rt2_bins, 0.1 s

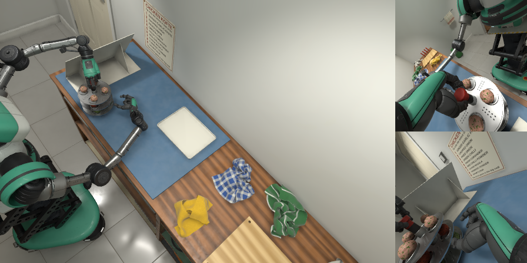R 622 53 105, -45 86 -24, 89 46 -1, 30, tips 15 15 125, 15 78 126, 6 44 74, -10 40 66, -21 39 60. L 536 161 205, -1 -3 -100, 37 93 -3, 23, tips 15 -30 124, 24 -68 125, 5 -68 125, -10 -41 57, -22 -41 52. Base. Camera 227 -820 1354, 42 31 -85, 74 -65 13

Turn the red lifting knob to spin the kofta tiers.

0 128 128 128 128 128 128 173 128 128 128 128 128 128 128 128 128 128 128 128 128 128 128 128 128 128 128 128 128 234 128 128 128 128 128 128 128 128 128 128 128 128 128 128 128 128 128 128
